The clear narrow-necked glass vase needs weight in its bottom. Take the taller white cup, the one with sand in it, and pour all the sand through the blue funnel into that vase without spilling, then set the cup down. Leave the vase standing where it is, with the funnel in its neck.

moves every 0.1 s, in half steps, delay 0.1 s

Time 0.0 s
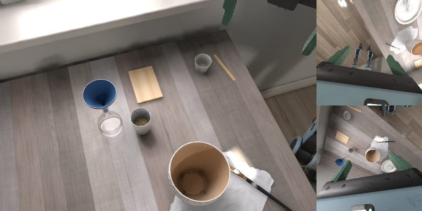C562 R538581321500600500589500454110e546539397 L617586238500600500411500546110e693542231

hold
R494502500500496500500
R486506503500492500500
R472514504501482502500
R455524506499468504497
R444534510500458506500
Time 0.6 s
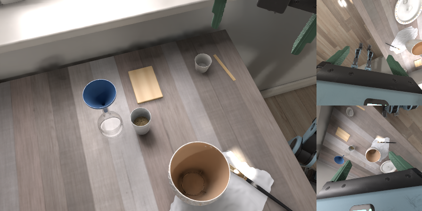C562 R533583322499600500593501464110e544541397 L617586238500600500411500546110e693542231

R438540512501452508495e482550509
R438546512500450513500e490542512
R443550514502450516500
R450552514502450518500
R456556514503452520497
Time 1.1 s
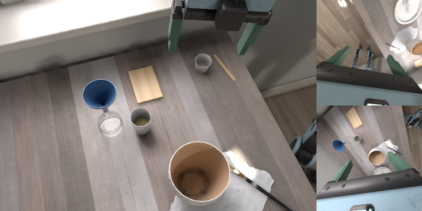C562 R517595325490599498599511509105e540554399 L617586238500600500411500546110e693542231

R461558514506452521500
R465558515506452523500
R469560514507454525500
R473562512508456527497
R474564511510456528500
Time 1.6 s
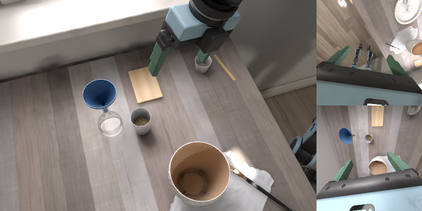C562 R508612328470595494581528552099e544554405 L617586238500600500411500546110e693542231

R479564512513458529500
R483564512515460531500
R486566509515462531500
R488566509516462532500
R490568508519464534496
